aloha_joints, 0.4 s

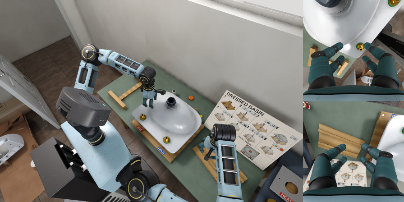R joints 114 77 -103 116 -81 96 121, 410 -327 244, 0 1 -100, -15 99 1, 33, tips 18 -25 131, 19 25 131, -19 24 131, -19 -25 131. L joints 129 31 -114 111 -59 78 -81, 399 82 273, 0 1 -100, -87 -49 0, 46, tips 19 31 131, 19 -31 131, -19 -32 131, -19 31 131. Torso joints 668. Base. Camera 82 -343 1013, 35 47 -81, 73 -68 -7
[2.254, 0.544, -1.984, 1.942, -1.038, 1.365, -1.409, 0.41, 0.019, 0.031, 0.131, 0.019, -0.031, 0.131, -0.019, -0.032, 0.131, -0.019, 0.031, 0.131, 1.981, 1.336, -1.797, 2.020, -1.405, 1.678, 2.107, 0.30, 0.018, -0.025, 0.131, 0.019, 0.025, 0.131, -0.019, 0.024, 0.131, -0.019, -0.025, 0.131, 0.668, 0.000, 0.000, 0.000]

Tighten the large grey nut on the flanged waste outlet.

[2.366, 0.402, -2.073, 1.772, -0.879, 1.344, -0.598, 0.42, 0.019, 0.031, 0.131, 0.019, -0.032, 0.131, -0.019, -0.032, 0.131, -0.019, 0.031, 0.131, 1.993, 1.374, -1.796, 1.920, -1.434, 1.719, 1.973, 0.30, 0.018, -0.025, 0.131, 0.019, 0.025, 0.131, -0.019, 0.025, 0.131, -0.019, -0.025, 0.131, 0.668, 0.000, 0.000, 0.000]
